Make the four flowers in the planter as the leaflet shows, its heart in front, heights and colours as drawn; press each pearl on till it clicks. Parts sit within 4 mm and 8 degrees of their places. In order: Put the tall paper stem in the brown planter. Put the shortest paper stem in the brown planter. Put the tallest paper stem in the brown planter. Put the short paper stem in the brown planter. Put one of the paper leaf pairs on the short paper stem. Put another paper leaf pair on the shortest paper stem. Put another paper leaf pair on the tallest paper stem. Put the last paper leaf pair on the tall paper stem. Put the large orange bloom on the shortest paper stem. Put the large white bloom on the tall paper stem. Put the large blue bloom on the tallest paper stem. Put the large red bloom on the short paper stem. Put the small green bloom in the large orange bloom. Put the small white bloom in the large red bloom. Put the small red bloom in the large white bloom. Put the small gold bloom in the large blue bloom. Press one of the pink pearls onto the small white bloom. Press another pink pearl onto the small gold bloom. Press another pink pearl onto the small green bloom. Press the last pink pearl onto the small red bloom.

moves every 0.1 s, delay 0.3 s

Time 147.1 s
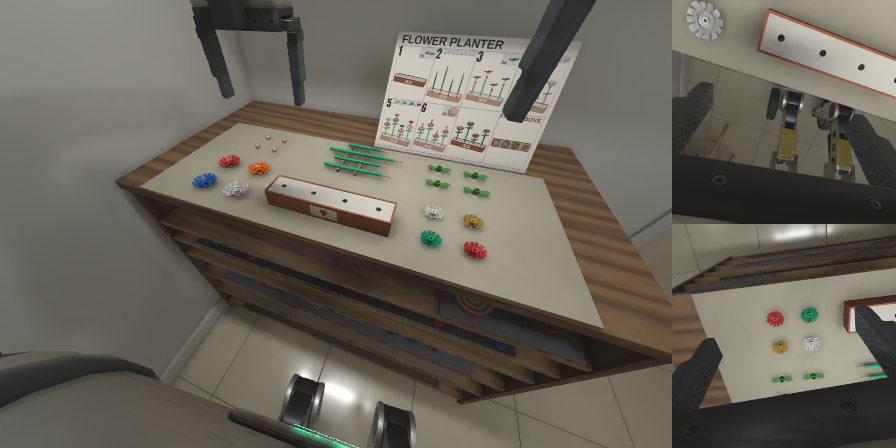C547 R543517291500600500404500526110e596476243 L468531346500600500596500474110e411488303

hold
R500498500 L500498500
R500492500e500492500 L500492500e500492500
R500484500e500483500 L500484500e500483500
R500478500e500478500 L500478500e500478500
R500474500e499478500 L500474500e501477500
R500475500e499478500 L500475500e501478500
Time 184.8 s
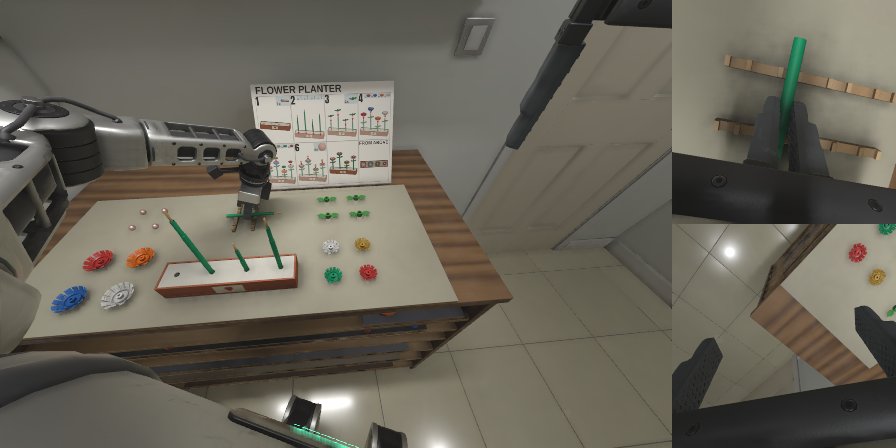C547 R550526293500600500414500551110e600479241 L433612363462593497492500600009e409533315

R518523506500519500500 L504473499498503484500
R518522506500519500500 L501474495497504482500
R518522506500519499500e510513500 L497479491497504481500
R517522506501519499500 L492485486498504481500
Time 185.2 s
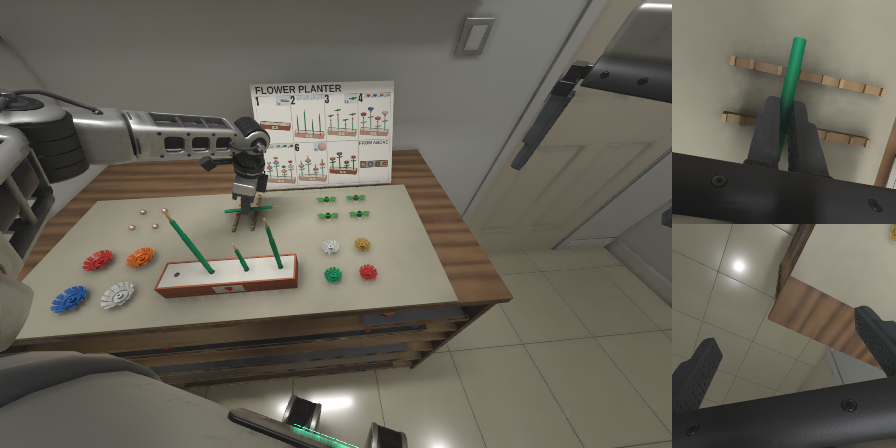C547 R558536295500600500433500574110e604483240 L434605363470595497494501600009e404530313

R518523506500519500500 L488490481498504481500
R518523505500519500500e511516500 L486492478497504481500
R518523506500520500500e512519501 L485493476497504481500
R518522506500519500500e511520501 L485494476497504481500
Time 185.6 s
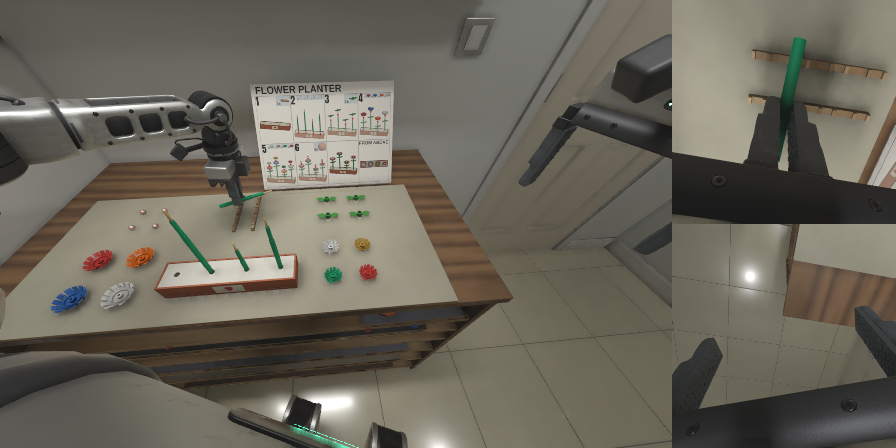C547 R566546298500600500458500591110e608488239 L433596359498600494501506600009e392528304

R518522506500519500500e509518500 L484493477497504481500
R518522506500519500500 L484493476497504482500
R518523506500519499500e507515500 L484493476497503482500
R517523505500520499500e508517500 L484492476497504481500
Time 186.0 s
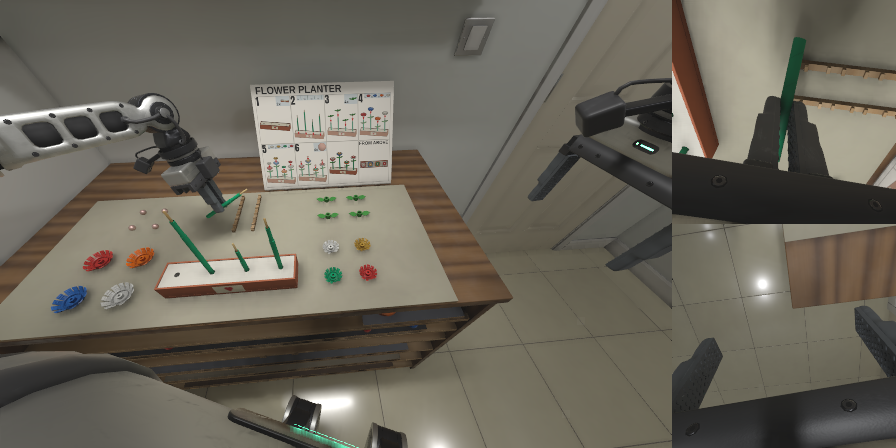C547 R574556300500600500486500599110e613496240 L426593349526596490509508599009e380529291

R518522506501520500500 L484492476498504481500
R518522506501519500500 L484492476498504481500
R518523506500519500500e505516501 L485492475497504481500
R518523506500519500500e505517501 L489493474497504482500
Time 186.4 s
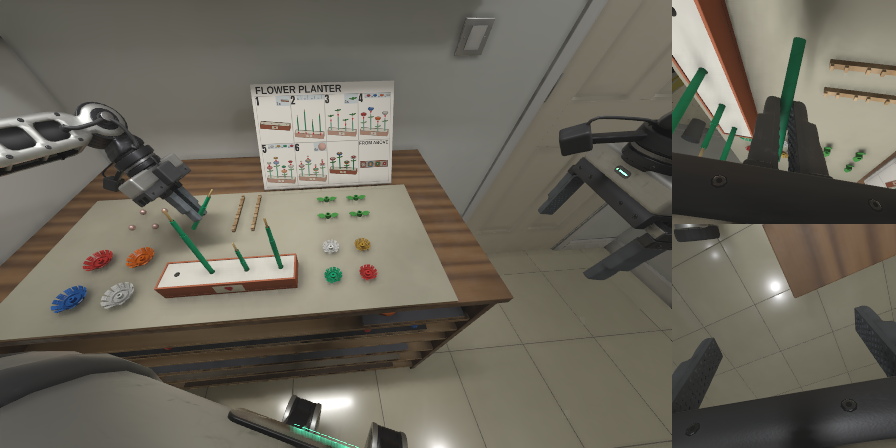C547 R582566303500600499516501599110e616503240 L419589339551585484517508598009e374530279

R517522506500518500500 L493495473497504482500
R515519505500516500500 L497497471497504481500
R513516504500514499500 L501498470498504481500
R509511503500510499500e502510501 L503501472498504484500
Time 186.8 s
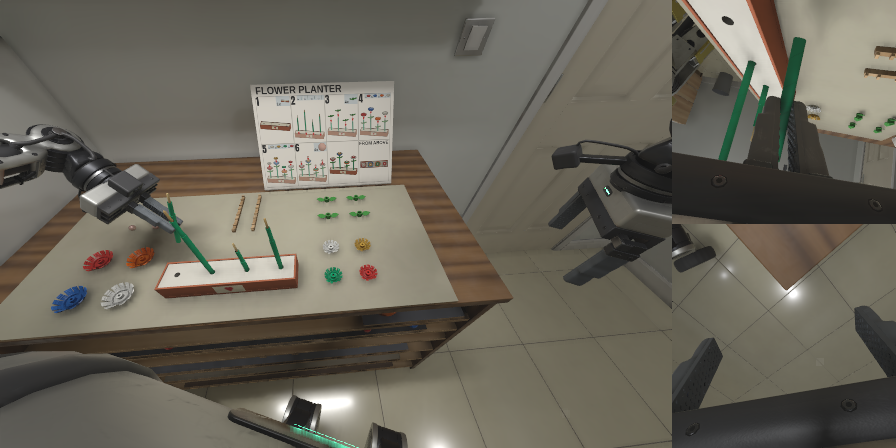C547 R590576305500600500544500590110e618509240 L413586328571567478525506597009e371530270

R505506502501506500500e503510498 L503504476498503487500
R503503500 L502508486499502492500
L500510495
L500507500
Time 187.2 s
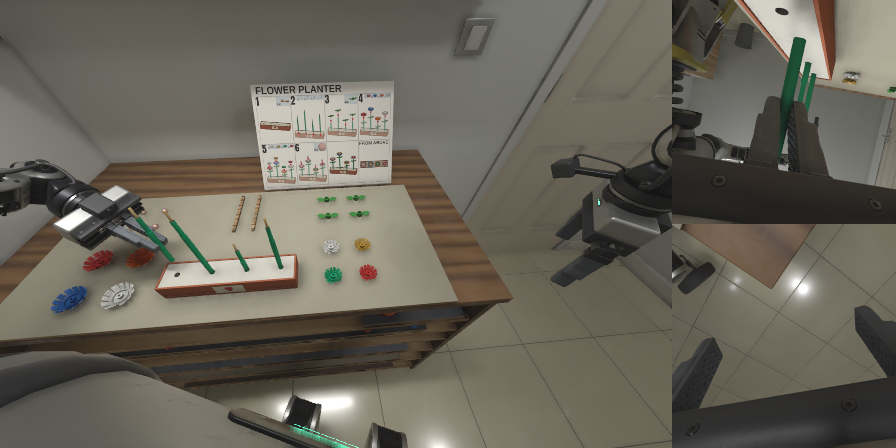C547 R595583307500600500562500579110e619513241 L413585315585544471531501595009e369530266

L500503500
hold
hold
hold
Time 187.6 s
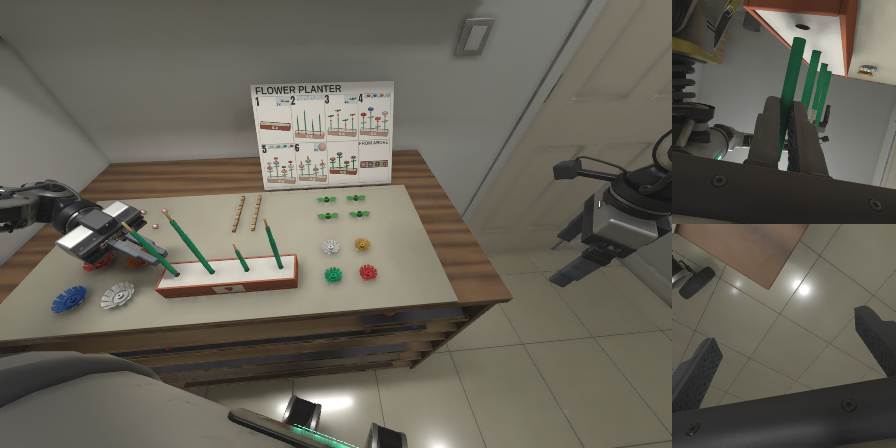C547 R596584307500600500564500577110e619514240 L413589311587538469533500594009e370530267

L500502500
L501504500
L501505500
L500505500
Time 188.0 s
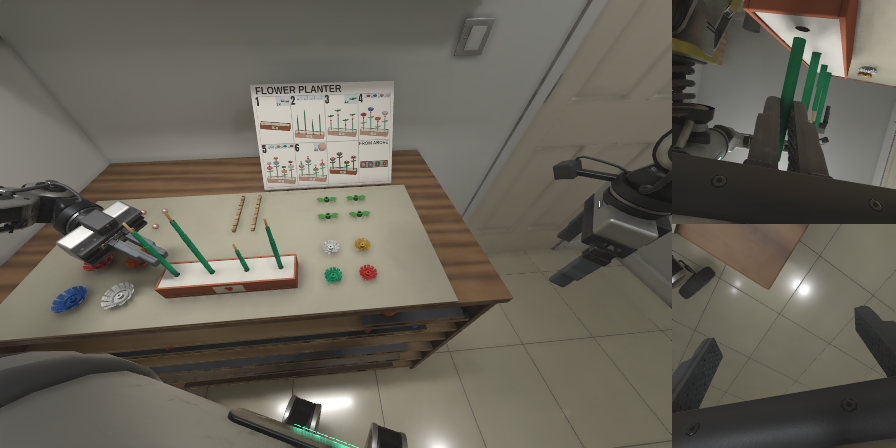C547 R596584307500600500563500577110e619514240 L413589311587538470533500594009e370530267

L500505500
L500505500
L500506500
L500506500
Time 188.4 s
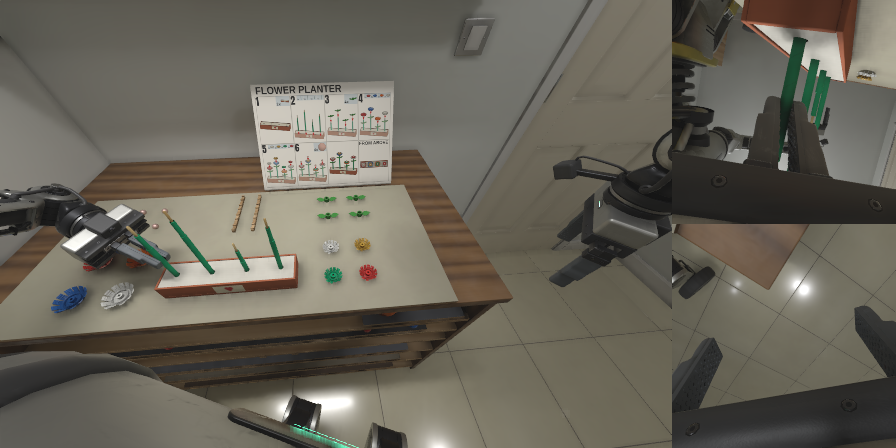C547 R596584307500600500563500577110e619514240 L413591311587538470533500594009e370530268

L500506500
L500506500
L500505500
L500505500
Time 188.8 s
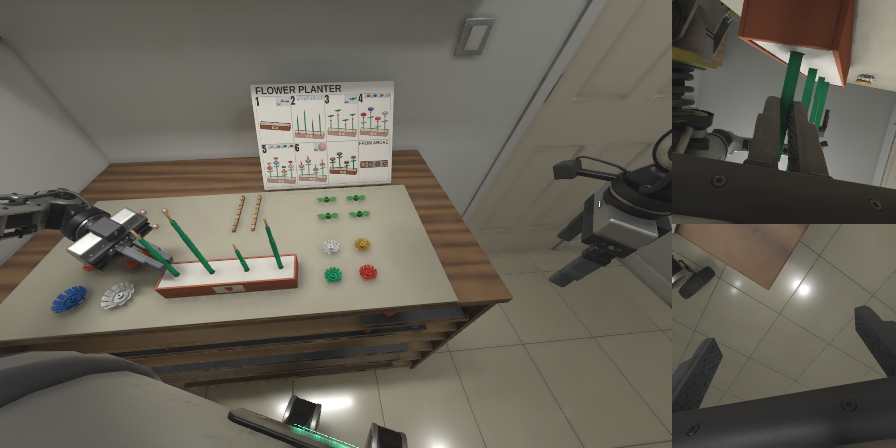C547 R596584307500600500563500577110e619514240 L413593311587538470533500594009e370531269

L500506500
L500506500
L500506500
L500505500
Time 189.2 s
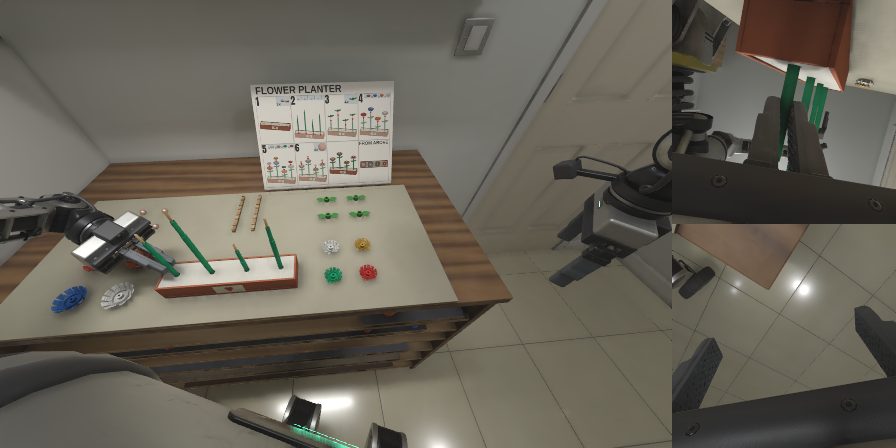C547 R596584307500600500563500577110e619514240 L413596311587538469533500594009e371531270

L500503500
hold
hold
L500500500500500500512
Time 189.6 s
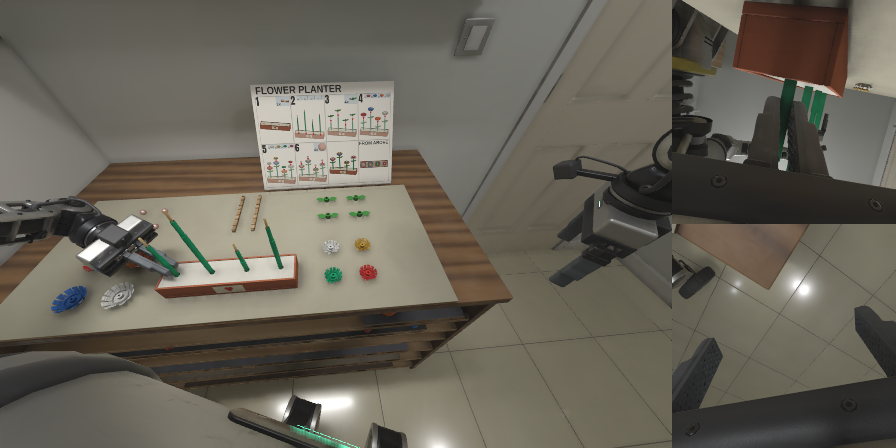C547 R596584307500600500563500577110e619514240 L413598311587538470533500594009e371532272

hold
hold
hold
L499499501
L492496503
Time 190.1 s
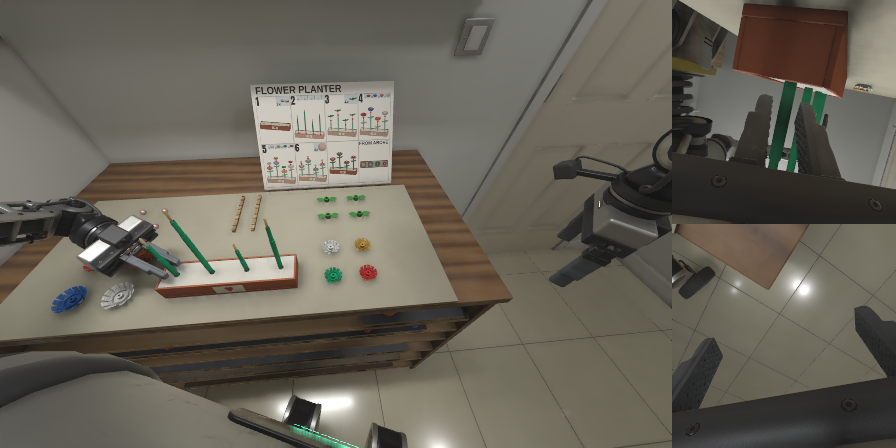C547 R596584307500600500563500577110e619514240 L413598311587538470533500594021e371532272

L486492506500500501503
L491487511502501505500
L501482515504501509504
L511479516505501513500
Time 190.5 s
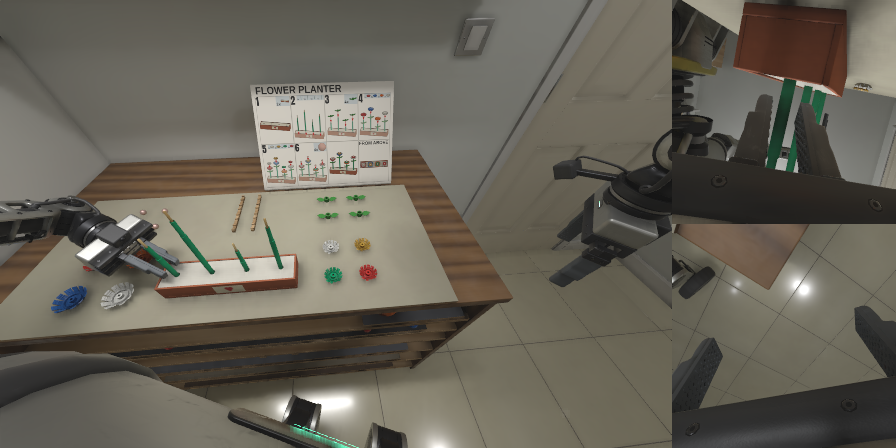C547 R596584307500600500563500577110e619514240 L412598312587538470533500594021e371532272

L517477517506501516505
L520476519507501517500
L521476519507501517505
L521476519507501517500
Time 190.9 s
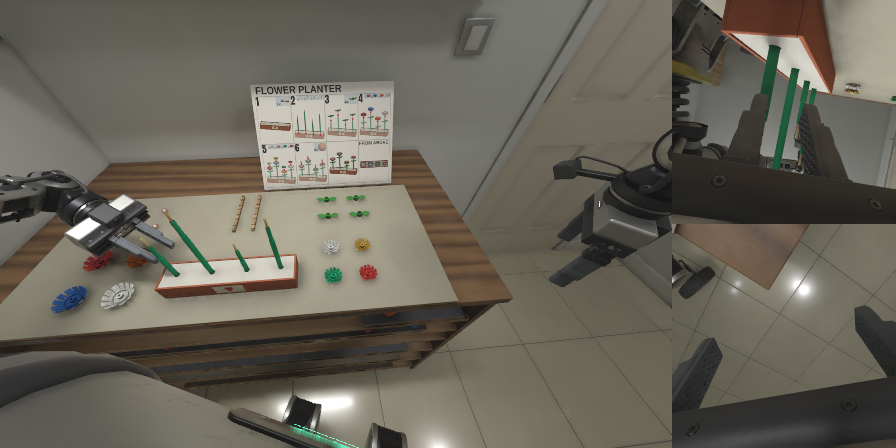C547 R596584307500600500563500577110e619514240 L412590318581550471534500594028e370530269

L520476520507502517505
L520476519507502516500
L520476519507501516504
L520476519506501517500
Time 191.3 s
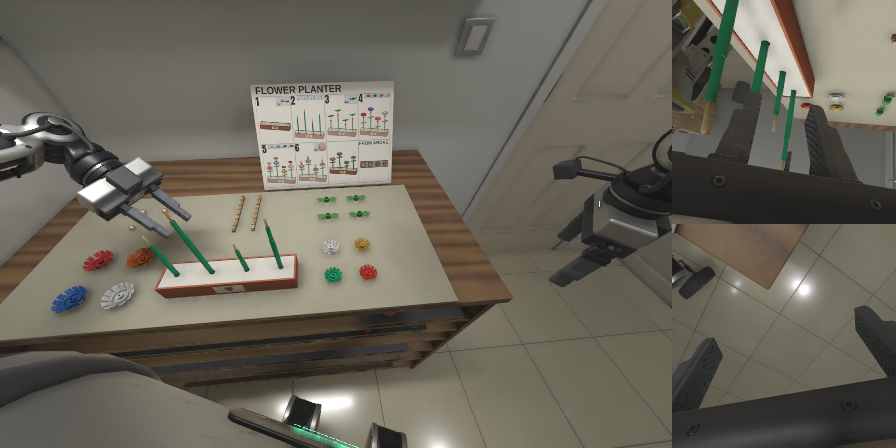C547 R596584307500600500563500577110e619514240 L421580326565572476536499593038e370529269

Re500501500 L520475519506501517505e514491531
L520475519507501517500e517487532
R500500500 L519474520507502517504
L519475519507502516500
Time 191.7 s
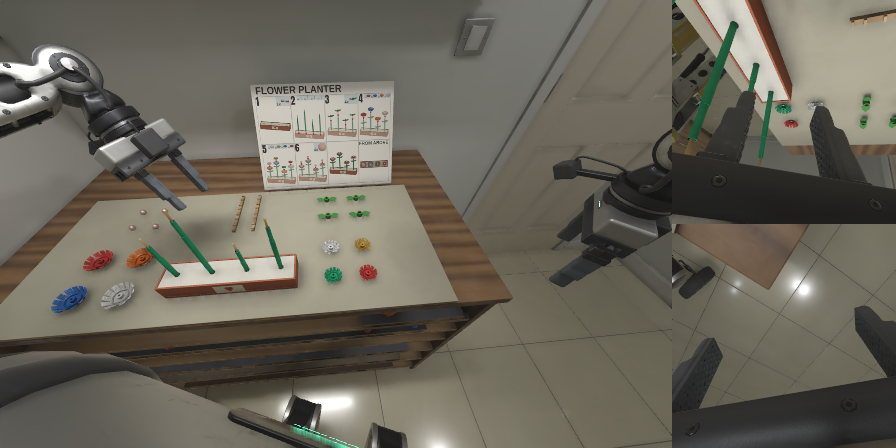C547 R596584307500600500563500577110e619514240 L428570333546587482539498592047e374528279

L518475519507501516503
L516478516506501514500
L513482513504501511500
L508488509503501507500
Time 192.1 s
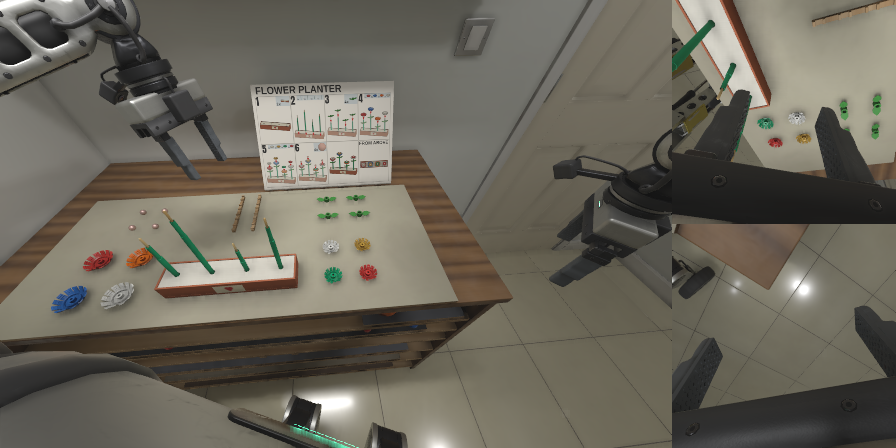C547 R596584307500600500563500577110e619514240 L438558343519598492541499591056e383522293

L505493506502501504500
L502497503501500502500
hold
hold
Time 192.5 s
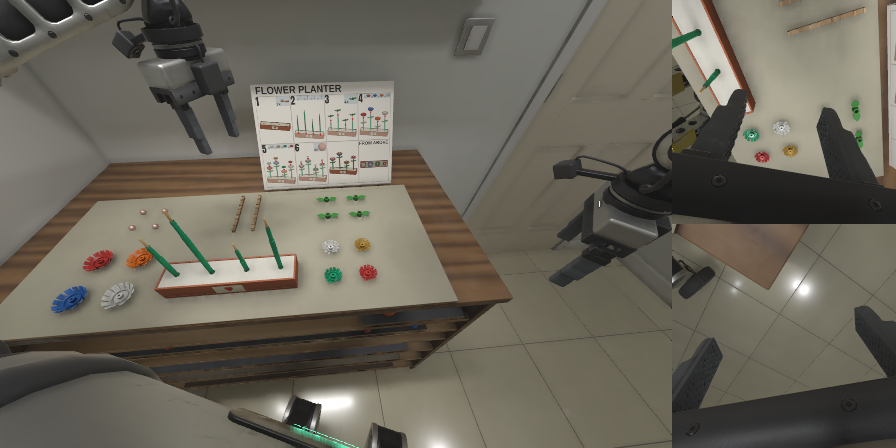C547 R596584307500600500563500577110e619514240 L444550349502600499543500590059e392517302

B500500501
B500500506
B500500516
B500500527
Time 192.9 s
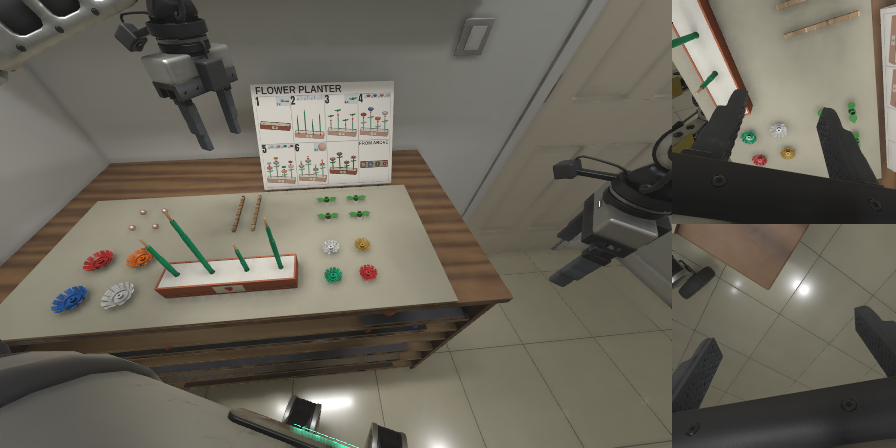C547 R596584307500600500563500577110e619514240 L444549349500600500543500590059e393516303

R499500501 L499500500 B500500538
R499500501 B500500548
R499500501 L499500499 B500500557
B500500565
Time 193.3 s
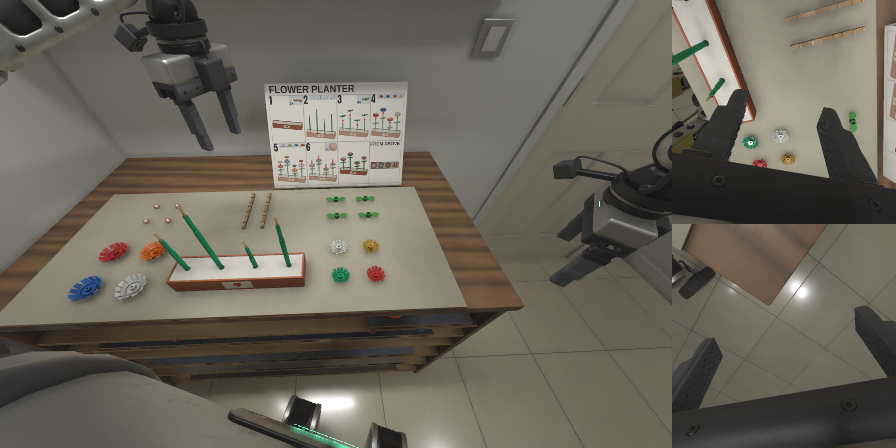C547 R596584307500600500563500577110e619514240 L444549349500600500543500590059e393516303

L499500500 B500500570
B500500574
R500500500 B500500577
B500500578
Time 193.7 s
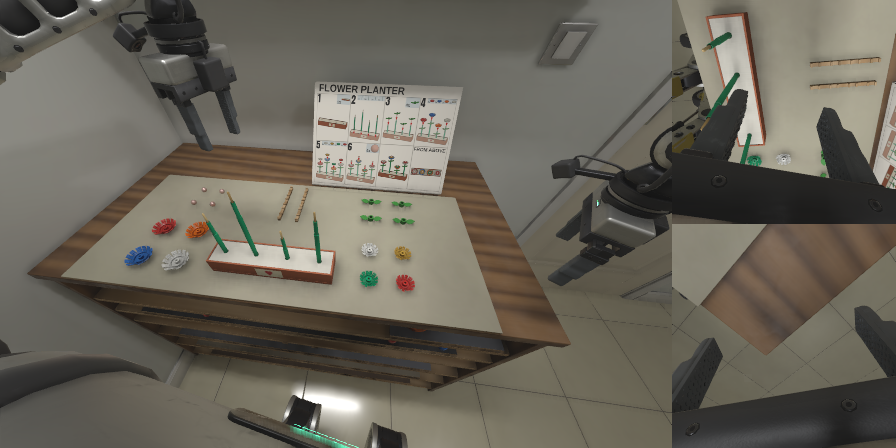C547 R596584308500600500563500577110e620514237 L444549349500600500543500590059e395516306

B500500577
B500500574
R500500500 B500500569
B500500563
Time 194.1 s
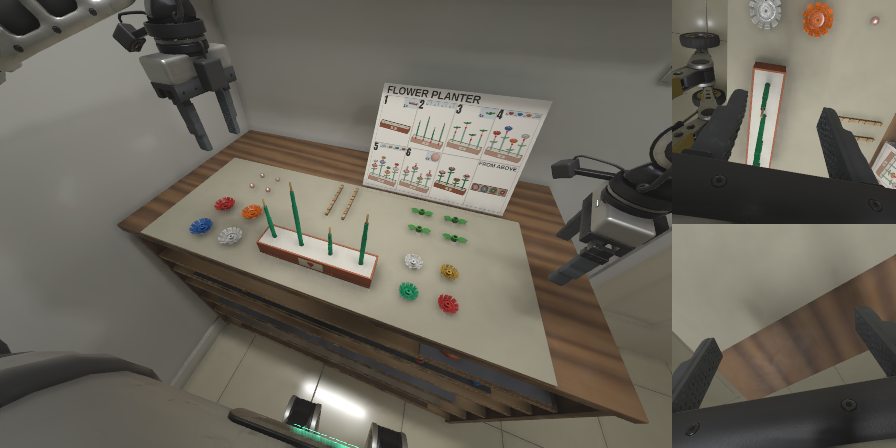C547 R596584308500600500563500577110e619514241 L444549349501600500543500590059e392516303

B500500556
B500500547
B500500537
R501500499 L501500500 B500500526
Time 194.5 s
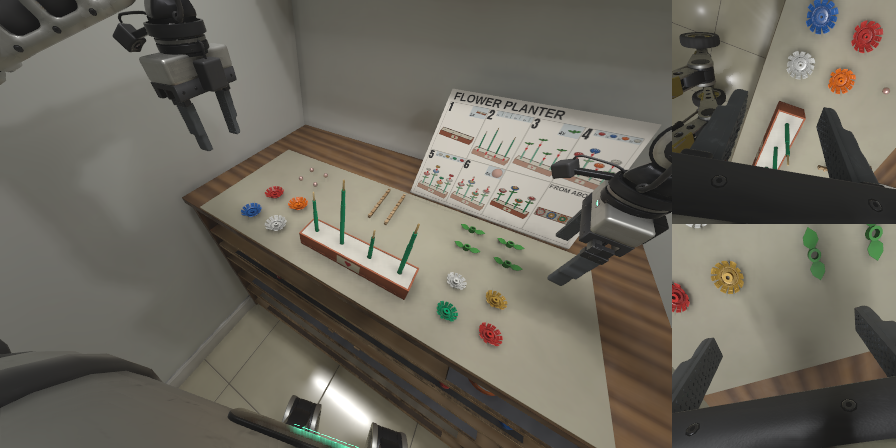C547 R596584308500600500563500577110e619514238 L444549349501600500543500590059e394516305

B500500515
R501500499 L502500500
hold
hold
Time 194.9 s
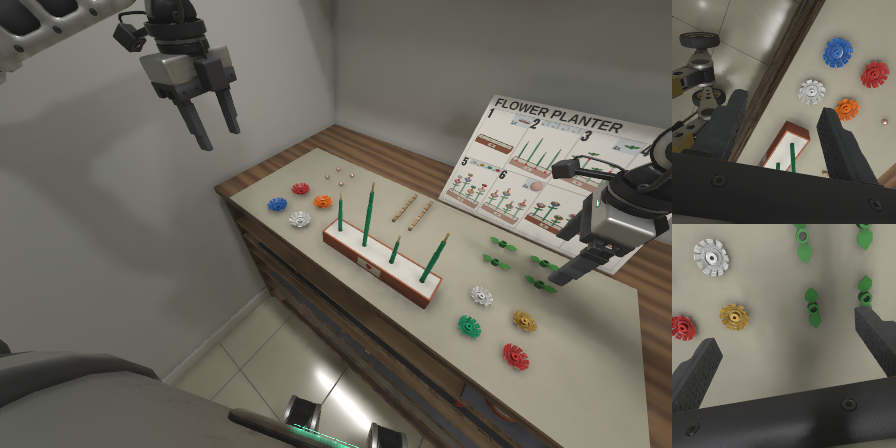C547 R596584308500600500563500577110e619514240 L444549349501600500543500590059e393516303

R500500500
hold
hold
R502506509500500500488
R504513519500500500463
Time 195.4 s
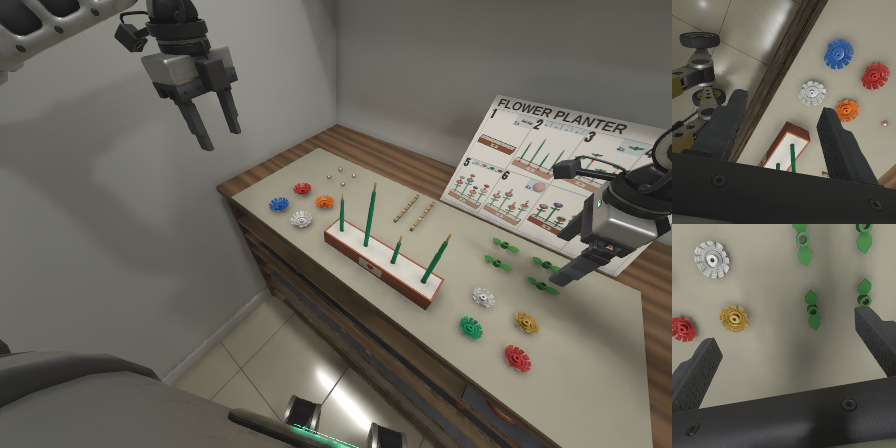C547 R596584308500600500563500577110e619514241 L444549349500600500543500590059e393516303

R506522530
R508527538500500500474
R509530542
R508530542500500500484
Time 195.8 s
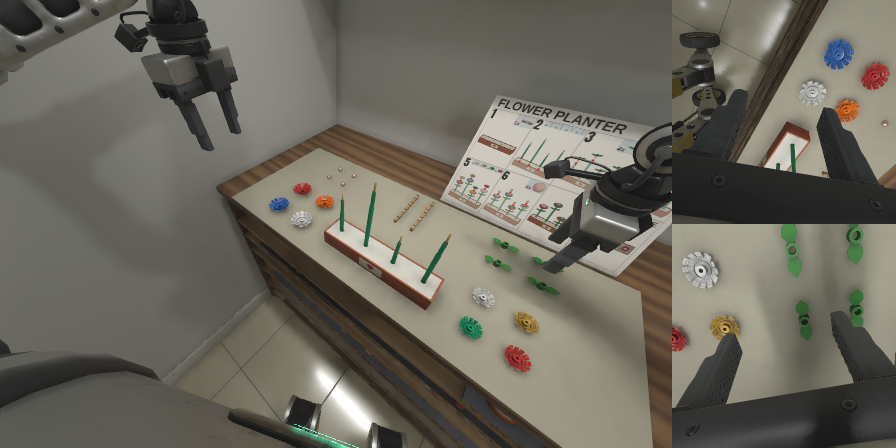C547 R597588313500600500563500577073e618515244 L444549349500600500543500590059e393516303

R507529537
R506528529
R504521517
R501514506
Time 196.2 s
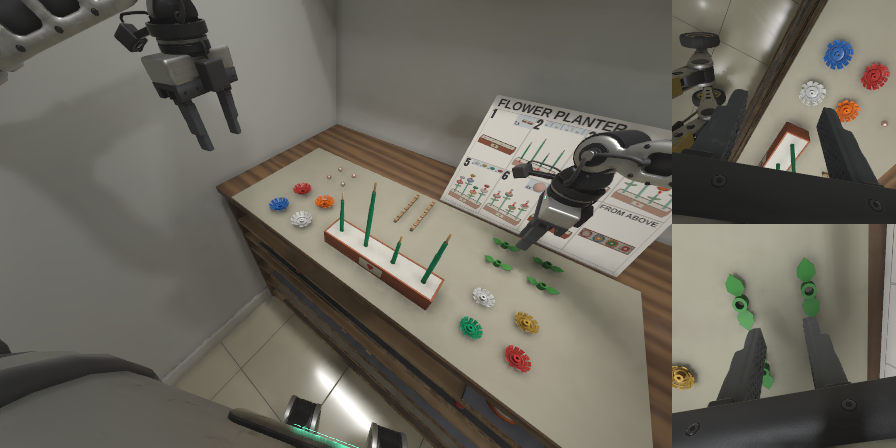C547 R601601331500600499564501577032e611522261 L444549349500600500543500590059e393516303

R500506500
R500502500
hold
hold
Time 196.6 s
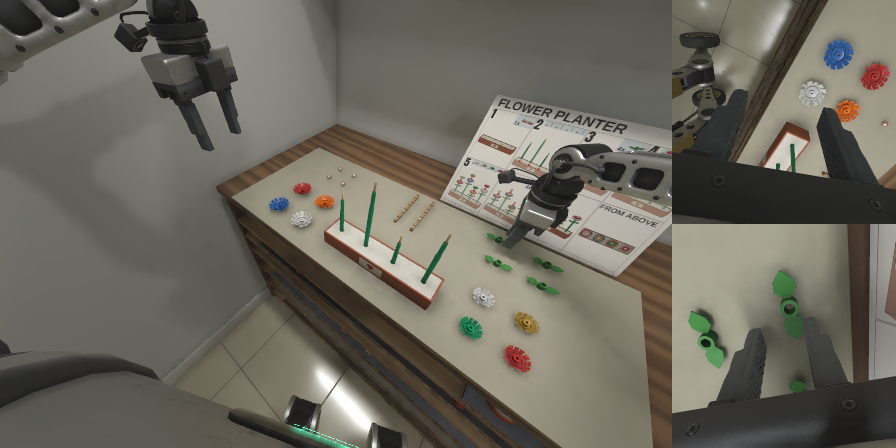C547 R602609337500600499563501577032e605529269 L444549349500600500543500590059e393516303

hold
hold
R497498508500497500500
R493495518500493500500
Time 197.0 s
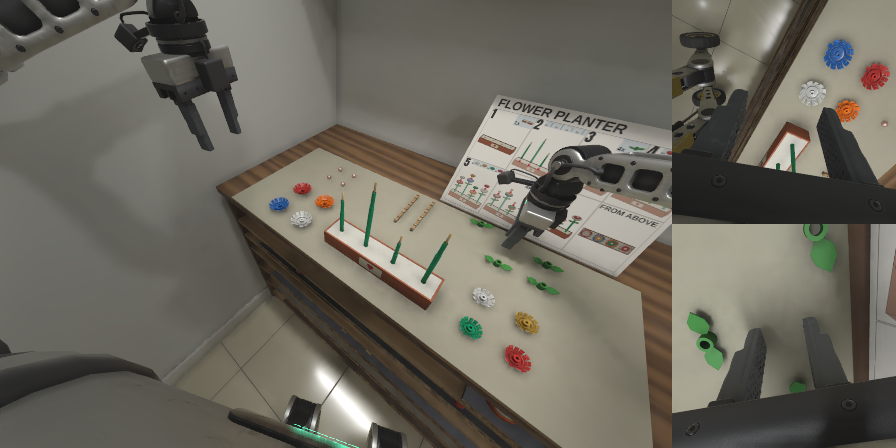C547 R602609337500600500563500577032e605529269 L444549349500600500543500590059e393516303

R488493530500489500500
R485492537500487500500
R486497534500488500500
R490503525500491499500
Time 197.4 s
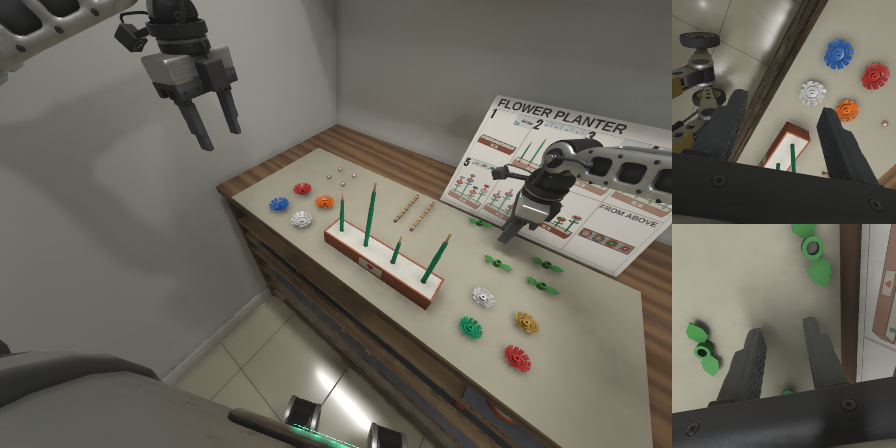C547 R600608342500600500558500582032e602530272 L444549349500600500543500590059e393516303

R495507513501495499500
R499508505
hold
R500502500500500500500
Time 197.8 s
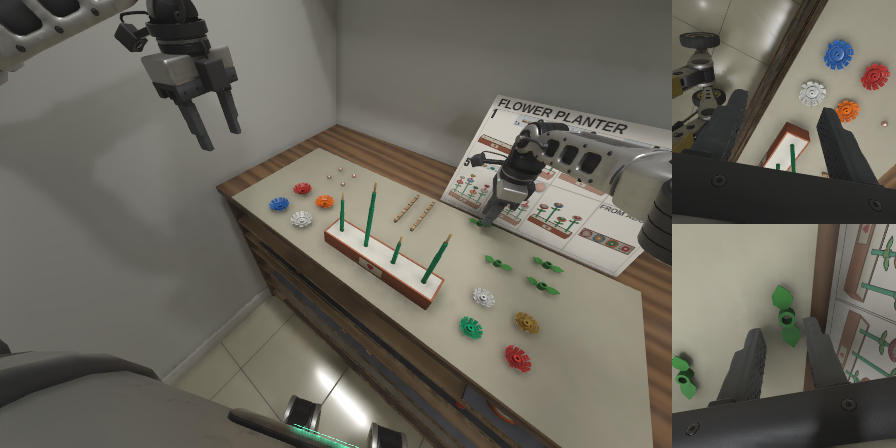C547 R595607355500600499544501590032e584536285 L444549349500600500543500590059e393516303

hold
hold
R501505500500501500500
R501510500500502500500
R499511500
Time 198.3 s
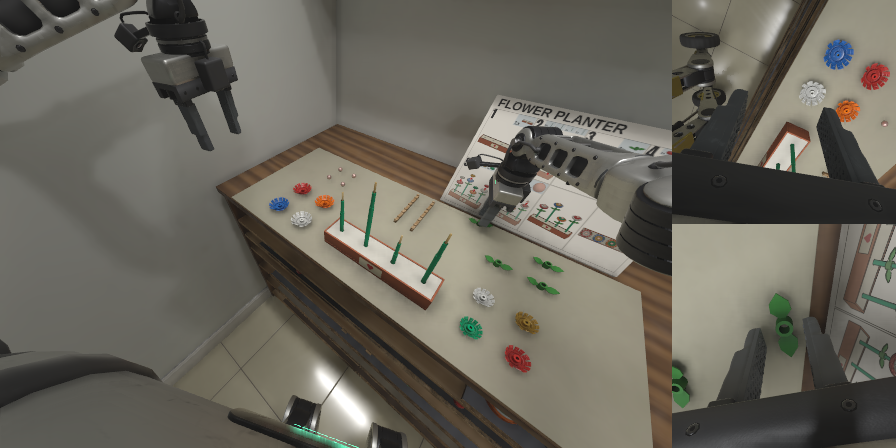C547 R595609355500600500543500590032e581538286 L444549349500600500543500590059e393516303

R499507500
R500503500
hold
hold
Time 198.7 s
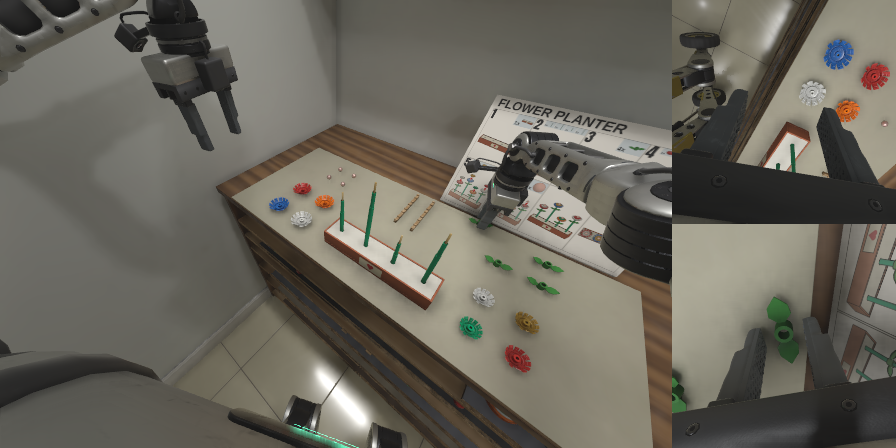C547 R595612355500600500545500589032e578541287 L444549349500600500543500590059e393516303

R500500500500500500478
hold
hold
hold
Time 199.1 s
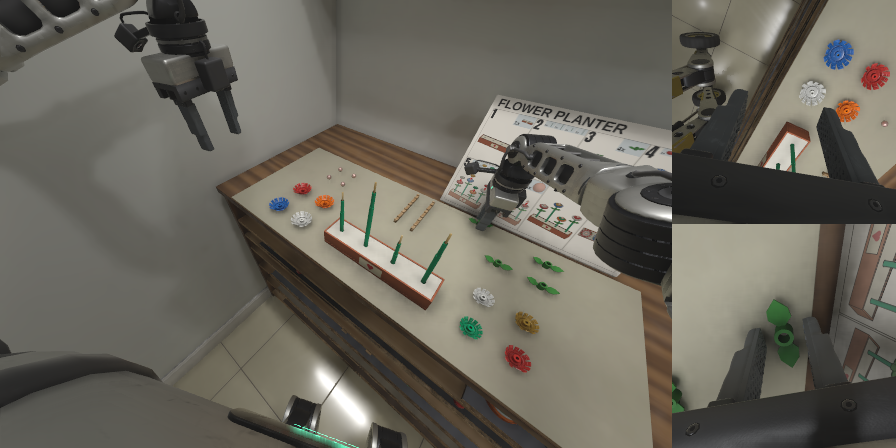C547 R595613355500600500545500589032e578542287 L444549349500600500543500590059e393516303

R500498500
R499490500
R496480500
R482476498500499500500
R466476495500498500500
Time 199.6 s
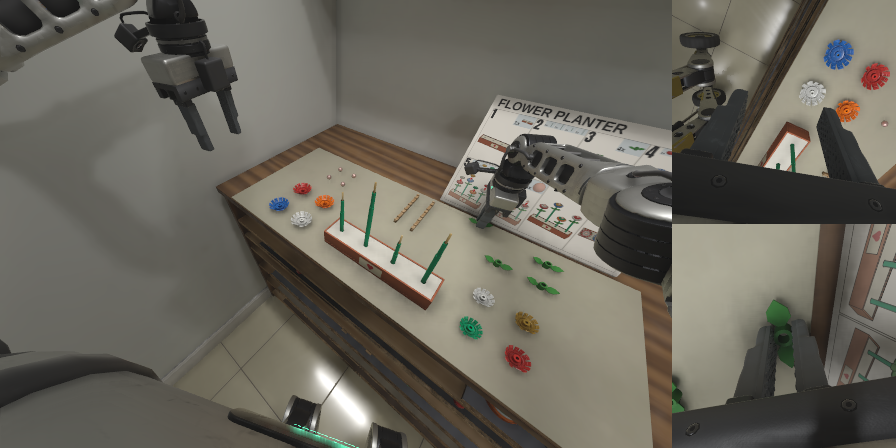C547 R595613355500600500545500589015e578541287 L444549349500600500543500590059e393516303

R457477493500497500500e512472495 Le500500500
R453477493500497501500e503473498
R452478493499498501500e496478501
R452478493499498501500e493482502
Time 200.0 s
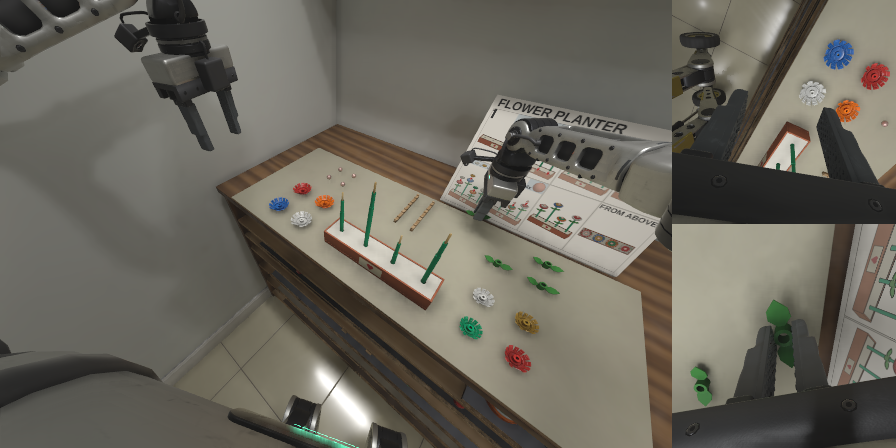C547 R589605355500600500544500590015e586532284 L444549349500600500543500590059e393516303

R451478493500497500500e491484503
R451478493500497500500e487485505
R452478494500497500500
R452479494500497501500
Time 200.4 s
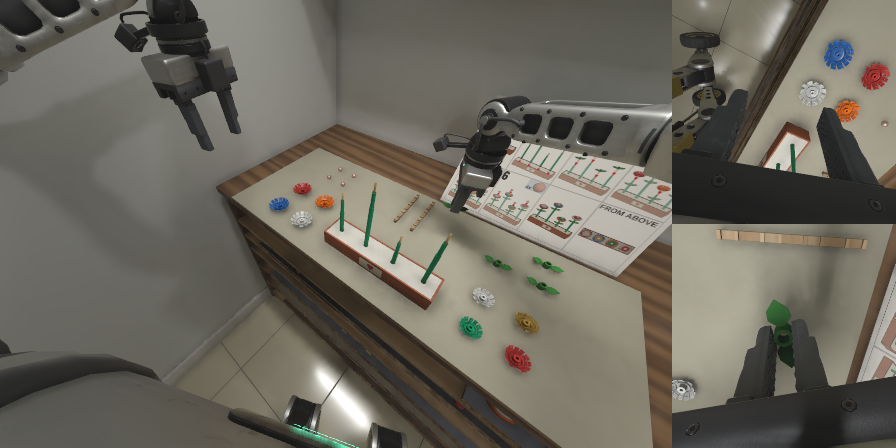C547 R567594352500600500540500592015e586522284 L444549349500600500543500590059e393516303

R452478493500497501500
R452478493499497500500
R452478493499497500500
R452478494500497500500
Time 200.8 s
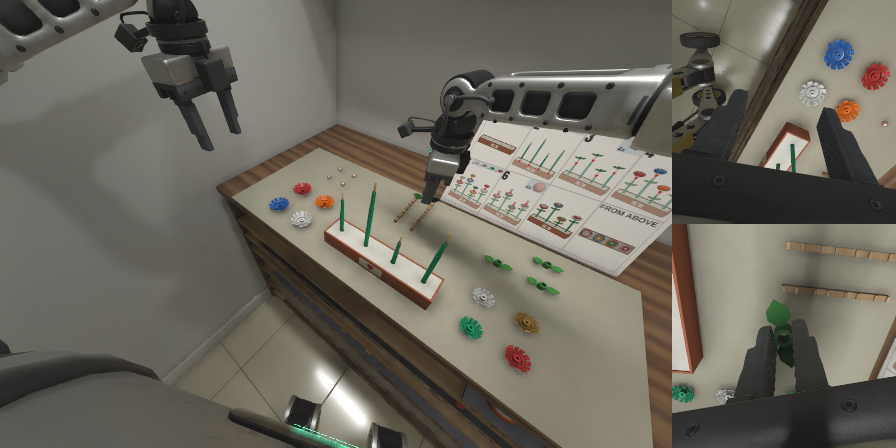C547 R545584349500600501536500593015e579515286 L444549349500600500543500590059e393516303

R453478493500497500500
R453478493500497500500
R453479494500498500500
R455482494500498500500
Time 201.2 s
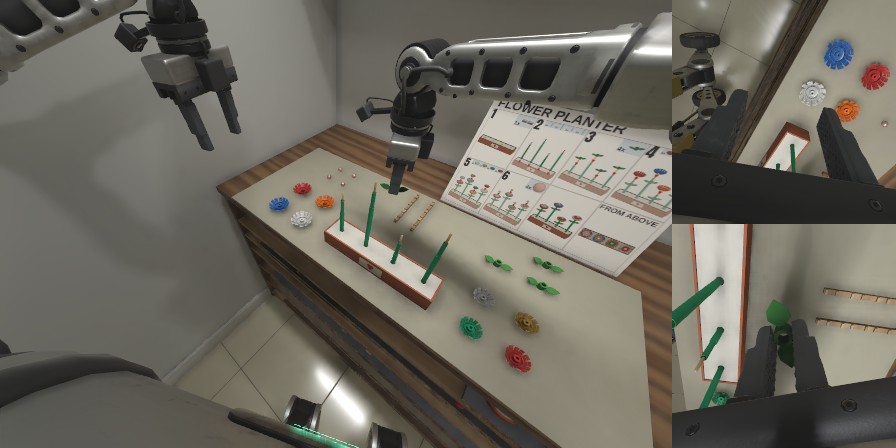C547 R524574346500600500532500595015e568510289 L444549349500600500543500590059e393516303

R468496496500498500500
R483511498
R494516499
R499513500
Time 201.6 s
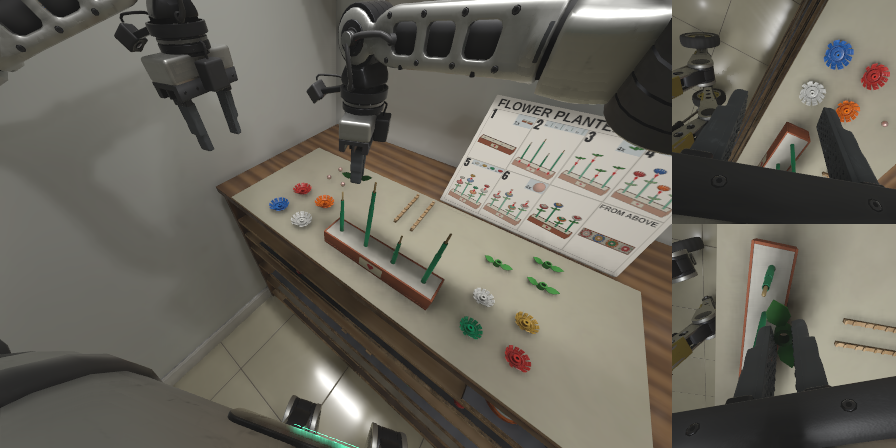C547 R504565343500600500528500596015e553507291 L444549349500600500543500590059e393516303

R500507500
R500503500
hold
hold
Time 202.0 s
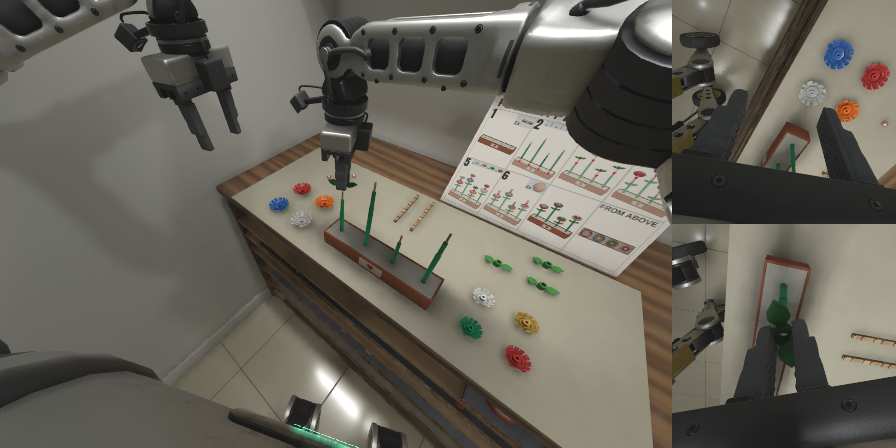C547 R499570343500600500527500596015e550510291 L444549349500600500543500590059e393516303

R501506499
R501513499
R501516500e501505501
R500516501e500504500
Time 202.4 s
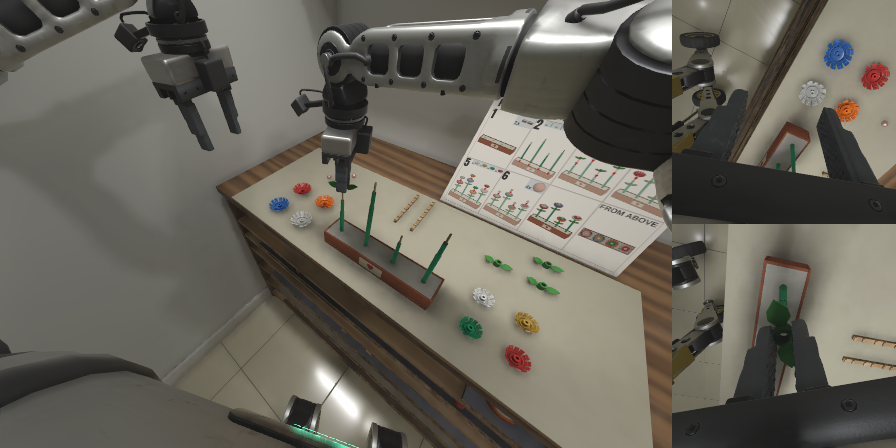C547 R499571343500600500527500596015e550510292 L444549349500600500543500590059e393516303

R500517500
R500518499
R500518500
R500517500
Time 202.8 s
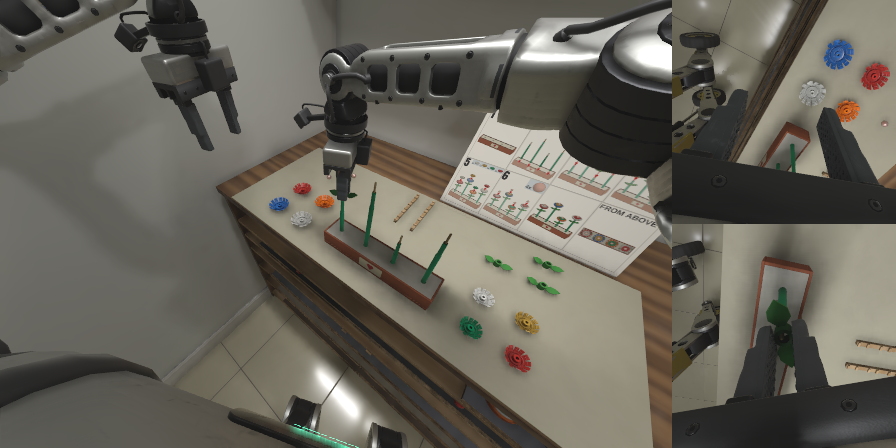C547 R500577343500600500527500596015e550512292 L444549349500600500543500590059e393516303

R500513500
R500509500
hold
R500501500
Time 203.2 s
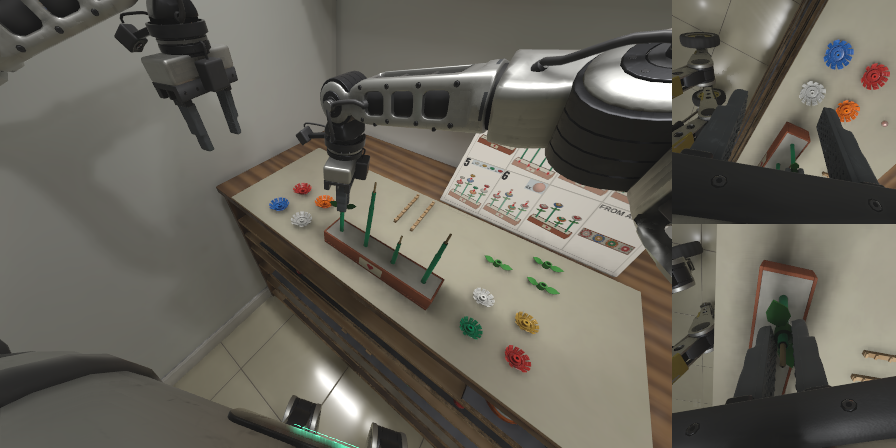C547 R500585342500600500527500596015e550516293 L444549349500600500543500590059e393516303

hold
hold
R500500500500500500511
hold
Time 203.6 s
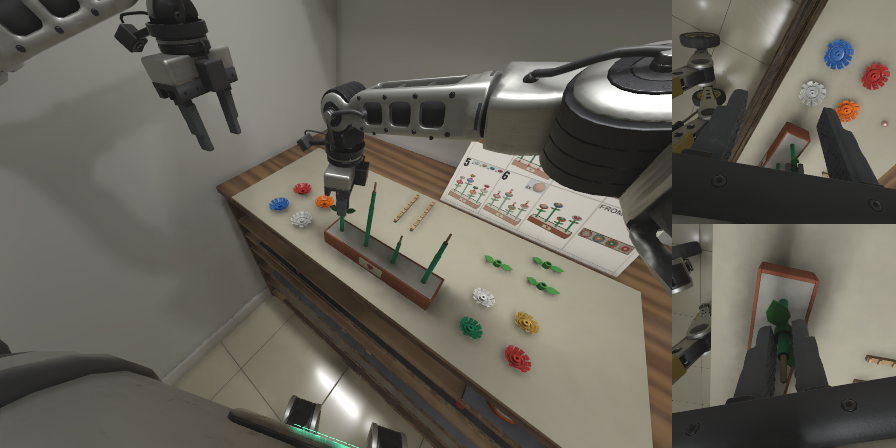C547 R500587342500600500527500596015e550518293 L444549349500600500543500590059e393516303

hold
hold
R500494500
R500482500
R500468501
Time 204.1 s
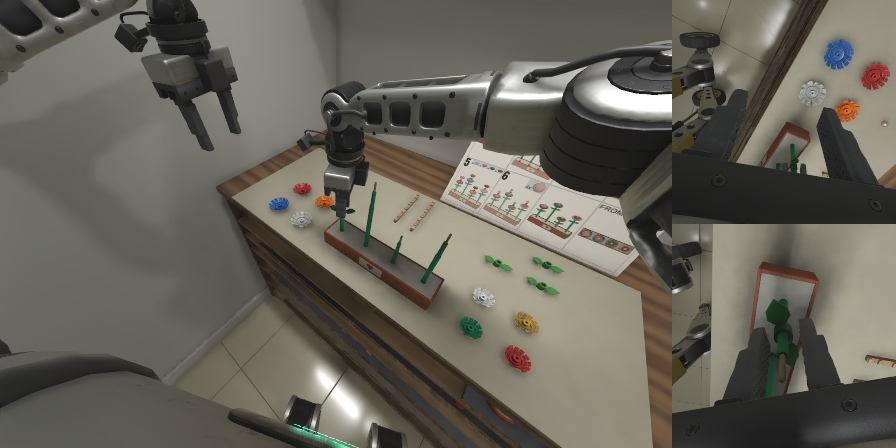C547 R500587342500600500527500596026e550518293 L444549349500600500543500590059e393516303

R501457501
R507457507500501500503
R515466517500502500500
R524481524500503500506
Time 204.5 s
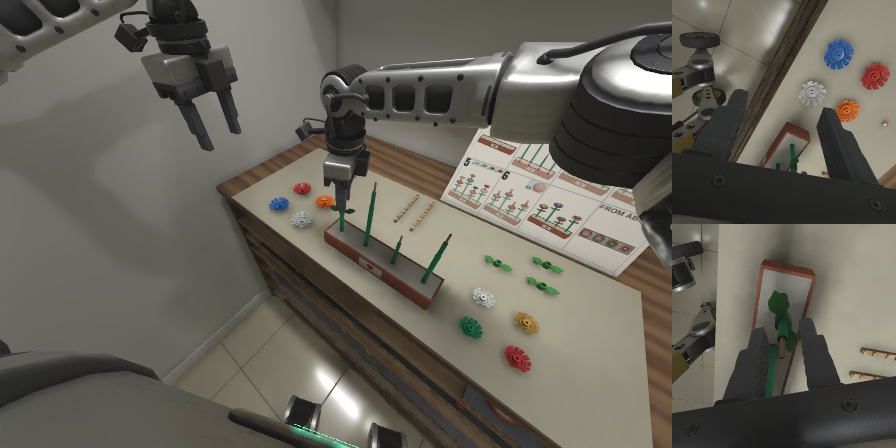C547 R500580343500600500527500596026e550514292 L444549349500600500543500590059e393516303

R532494525500503500500
R540505517500504500500
R546512503500505500500
R549516492500505500500
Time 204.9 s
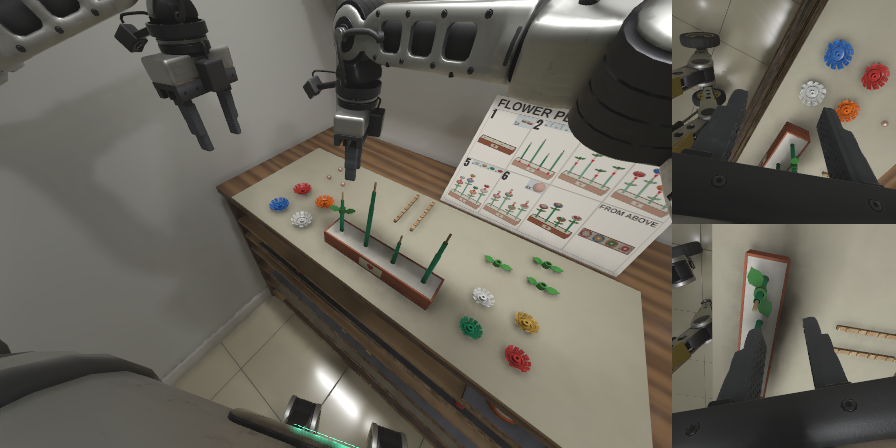C547 R506565349500600500530500595032e549509291 L444549349500600500543500590059e393516303

R549518487500504500500
R549518485500504500500e547497486
R549519485500504500500
R549518485500505500500
